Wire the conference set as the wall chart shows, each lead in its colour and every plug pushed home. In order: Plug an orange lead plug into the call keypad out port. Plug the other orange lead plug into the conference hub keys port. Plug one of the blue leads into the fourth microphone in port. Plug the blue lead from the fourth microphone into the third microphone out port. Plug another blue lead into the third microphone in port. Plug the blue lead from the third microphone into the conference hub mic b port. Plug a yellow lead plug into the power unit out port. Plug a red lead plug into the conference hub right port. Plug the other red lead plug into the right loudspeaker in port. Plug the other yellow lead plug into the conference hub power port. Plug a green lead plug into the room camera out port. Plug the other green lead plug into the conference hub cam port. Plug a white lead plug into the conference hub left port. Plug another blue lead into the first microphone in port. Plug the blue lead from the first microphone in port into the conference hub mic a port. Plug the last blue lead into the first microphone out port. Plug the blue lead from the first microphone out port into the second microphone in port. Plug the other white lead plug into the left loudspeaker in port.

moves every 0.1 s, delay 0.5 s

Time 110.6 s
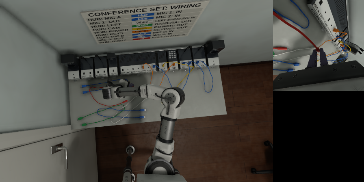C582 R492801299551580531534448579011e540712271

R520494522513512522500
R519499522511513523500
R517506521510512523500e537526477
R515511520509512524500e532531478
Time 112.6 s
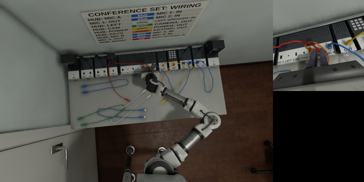C582 R517813331493576564599500511011e595750242

hold
hold
hold
R501501500
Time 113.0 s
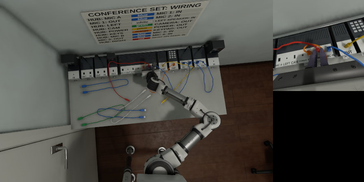C582 R518813333493576564599500511011e595750243

R501503501500501500500
R500505501
R500506500
R500505500
R500505500
R500507500
R501508501
R501508500
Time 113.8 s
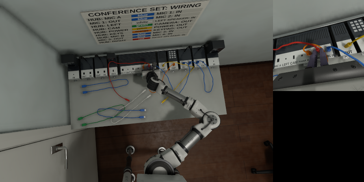C582 R518815333493576564599500510011e594751243

R501508501e499501501
R501510500e498501502
R501511501
R501513501
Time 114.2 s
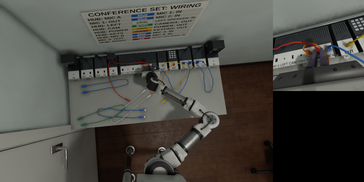C582 R518817333493576564599500510010e594753242

R501513501
R501513500
R501516501
R501518501
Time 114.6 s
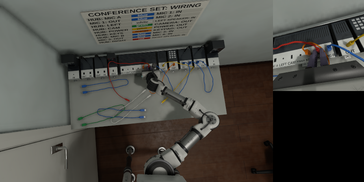C582 R518818333493575565599501511010e594754242

R500502501499500500500
R500501501498500500500
hold
hold
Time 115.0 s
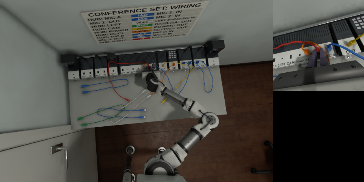C582 R518819333493575566599501511011e594755242

hold
hold
R500500500
hold
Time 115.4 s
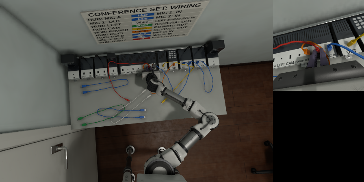C582 R518819333492575565599501511010e594755242

hold
hold
R500500500500500500513
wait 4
R500499498499500500500
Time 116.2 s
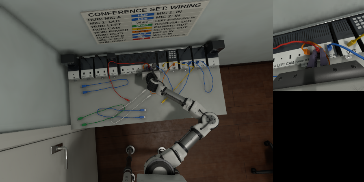C582 R518819333493575565599501511010e594755242

R501496496
R502489491499500499500
R502481486
R502472482e508481492
R501465480499500499500e510474491
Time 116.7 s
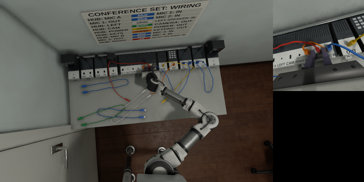C582 R518819333492575565599501511023e594755242

R500466480497499495500e503468499
R496473481494497489500
R491484483490494483500
R485494483486493478504
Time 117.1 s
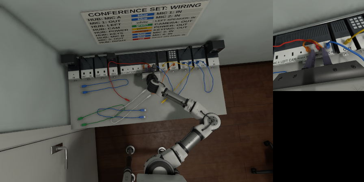C582 R519813328493576564599500511023e597749239

R480499481484492477500
R475503479483491477500e454474538
R471505477482490478500
R467506475481490479500
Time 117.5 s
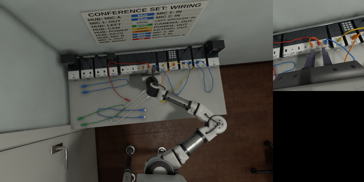C582 R518800320500580560598490514023e595735242

R465508474480491481500
R464510473479491482500
R464512473477490483500e438505524
R464513474476491485500e434498518
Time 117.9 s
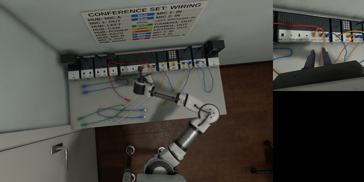C582 R509800312522589541587463532025e576724259

R466513475476491486500e435496512
R468513476475491487500e437504508
R472514478474492489500e443509504
R476515481474493491500e448511500
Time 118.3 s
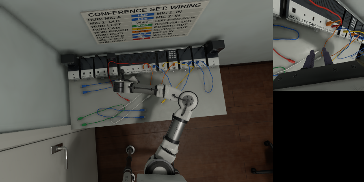C582 R494804300543588518569455557027e550725272

R481515484475494492500e456517498
R487515487477495494500e467526499
R493513491483497496500
R498509495490498498500
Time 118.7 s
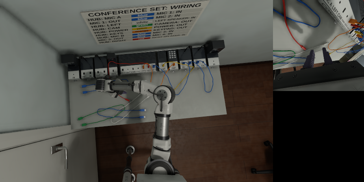C582 R480810289561579493550468580027e523726276

R500505498496499499500
hold
R500501500500500500500
R500500500
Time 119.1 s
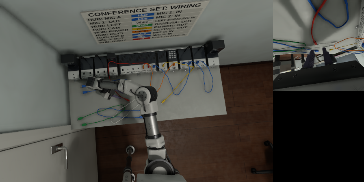C582 R473815283569567474542492591027e510733276

hold
hold
R507502497
R514504494
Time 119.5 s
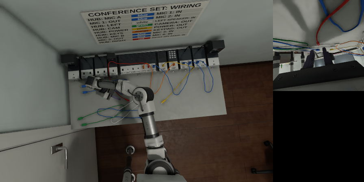C582 R473818282571563469540499592027e507738275

R521507492500501501500
R523511491e520498503
R519516492
R511519495
R505516498
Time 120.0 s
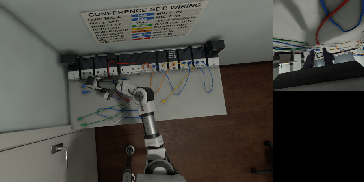C582 R474818281571563469540499592027e508738276

R502510500
R501505500
hold
hold
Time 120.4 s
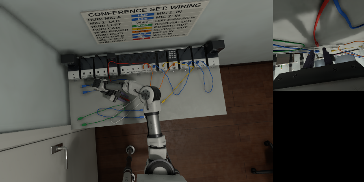C582 R483824277571564469541500591027e517739277

R499500500501500500473
hold
hold
hold
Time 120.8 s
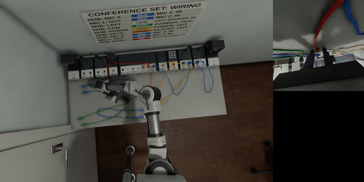C582 R484828277571564469541500591027e517741277

hold
hold
hold
hold
R503496500
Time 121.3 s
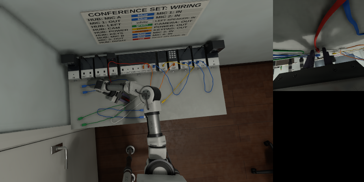C582 R484828277571564469541499591019e517741277

R507491501501500501500
R516483505506501502500e520476500
R526476508512503503500e531463498
R536472512518505505500
R544472516521505506500
R549474519521505506500
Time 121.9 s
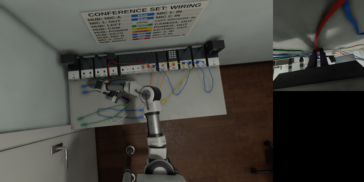C582 R484827277570564469541499591011e519739277

R551476520519505506500e561471478
R552479521517506507500e568488474
R552480521516506507500e569495469
R553481522515505507500e564500465
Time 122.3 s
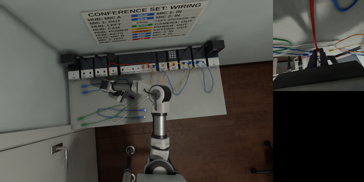C582 R497816282565574481546483587011e537721274

R553482522514505507500e558499461
R553484522513505507500e556506458
R553485523513505507500
R554487523513505508500
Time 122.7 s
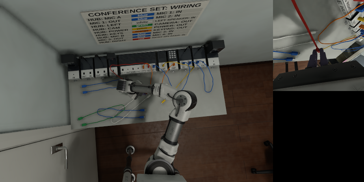C582 R519806290555583498555465576011e565713262

R554488523513505509500
R554489523512505509500e530503457
R553490524512505509500e524506462
R553491524512505510500e522510463
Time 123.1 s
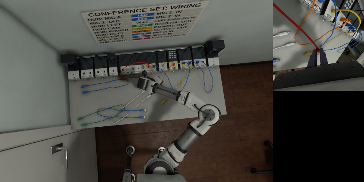C582 R539799299547588510564458564011e584714249

R554492524512506511500e519514467
R554495525511506512500e516519473
R554497526511506512500e513523479
R554500526512506513500e511526482
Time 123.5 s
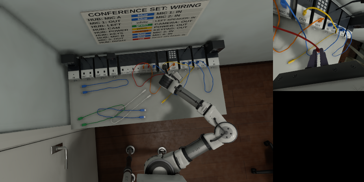C582 R563794309537590523574456551011e599715230

R553502526512506514500e509531486
R552506526512506515500e506535493
R550512526512506516500e503539499
R547519526511507518500e499542507
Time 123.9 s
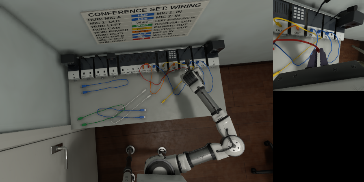C582 R589791321523590537586463535011e609724214

R542525526511506518500e494542515
R533531523508504514500
R524533519505503509500
R513533513503502505500
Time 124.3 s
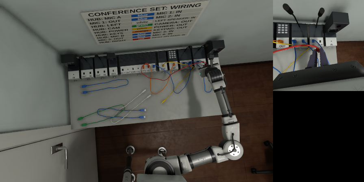C582 R610792330511586550594475523011e611734211

R505526509
R500517506
R498509504
hold
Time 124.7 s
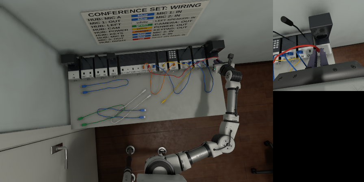C582 R630804341494578562599498512011e608755219

hold
hold
hold
hold
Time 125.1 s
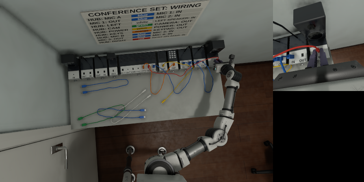C582 R633814344493577563599500511011e605760223

R500502500
R499504500
R499506500500501500500
R499506500
R500505500
R500505500
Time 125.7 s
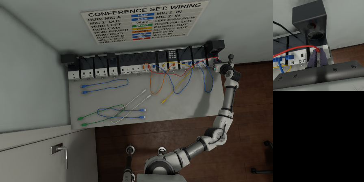C582 R633814345493577563599500511011e605760223

R500507500
R500508500e499500501
R500509500
R500508500
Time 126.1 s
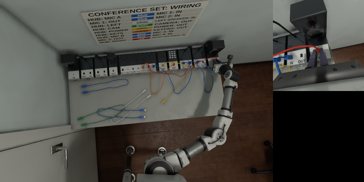C582 R632816345493577563599500510011e605761223

R500510500
R500512500
R500514500
R500516500
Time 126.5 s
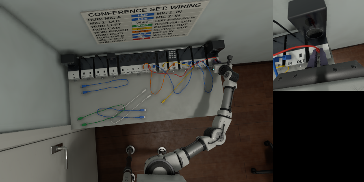C582 R632818345493577564599500510011e604762223

R500514500
R500517500
R500519500
R501503501499500500500
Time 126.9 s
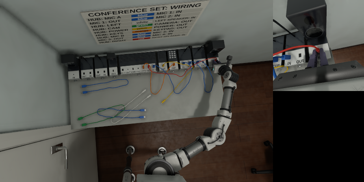C582 R632819345493576565599500510011e604762223

R500503501497500500500
hold
hold
hold
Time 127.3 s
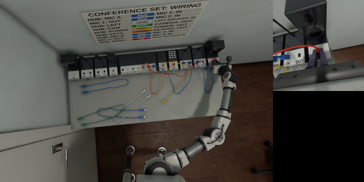C582 R632820345493575565599500510011e604764223

hold
R500501500500500500500
hold
hold
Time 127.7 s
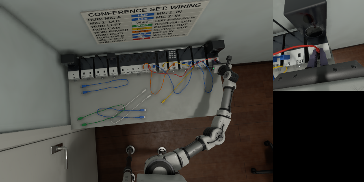C582 R632820345493576564599500510010e604763223

hold
R500501500500500500513
hold
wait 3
R500498498499500500500
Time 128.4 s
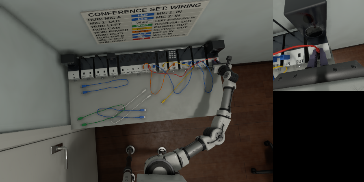C582 R632820345493576564599500510010e604763223

R500496495
R501489491499500499500
R502481486
R501471482499500500500
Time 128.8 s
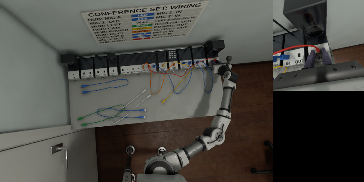C582 R632820345493576564599500510023e604763223

R501464480498500502500e511481478
R498467480495501506500e509477487
R493475481491503511500e504481495
R484486481486505516500e501485506
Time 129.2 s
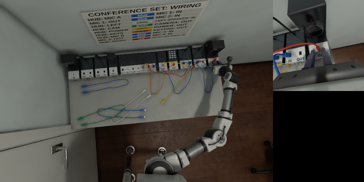C582 R633815341494577563599500510023e607761218

R476495479481507520505e498487510
R468502476478508520500e498489511
R460504473477508519500e499491507
R453506470477508518500
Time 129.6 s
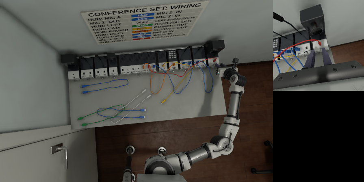C582 R632803333490580559599506508023e610755212

R450508467476508516500
R446510466474508515500e500499501
R443512465473508514500
R443513465472508512500
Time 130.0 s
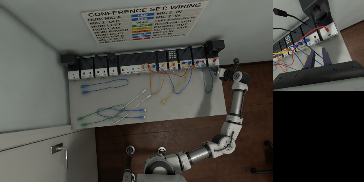C582 R619801322470589535593536489028e610748215

R443514466472508510500e498505503
R445514467472507509500e497506507
R448515469471507508500e495508510
R452516472470506506500
